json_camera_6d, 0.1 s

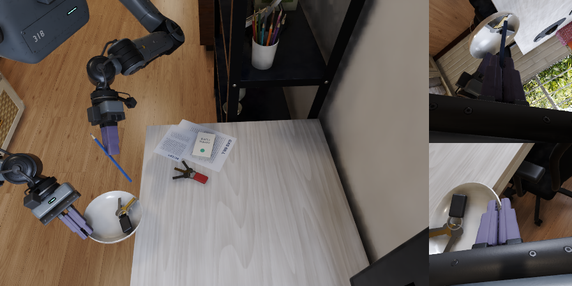R -315 216 733, 63 76 16, -70 65 -29, 6. L -268 19 786, 14 99 -2, 71 -11 -69, 6. Base. Camera 809, 0 -60 -80
{"right": {"position": [-0.315, 0.216, 0.733], "rotation": [0.326, -0.075, -0.942, -0.701, 0.649, -0.294], "gripper": 0.006}, "left": {"position": [-0.268, 0.019, 0.786], "rotation": [0.686, -0.084, 0.723, 0.714, -0.115, -0.691], "gripper": 0.006}, "base": [0.000, 0.000, 0.000]}

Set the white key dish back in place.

{"right": {"position": [-0.267, 0.215, 0.731], "rotation": [0.317, -0.069, -0.946, -0.705, 0.650, -0.284], "gripper": 0.000}, "left": {"position": [-0.265, 0.011, 0.790], "rotation": [0.778, -0.128, 0.615, 0.608, -0.097, -0.788], "gripper": 0.000}, "base": [0.000, 0.000, 0.000]}
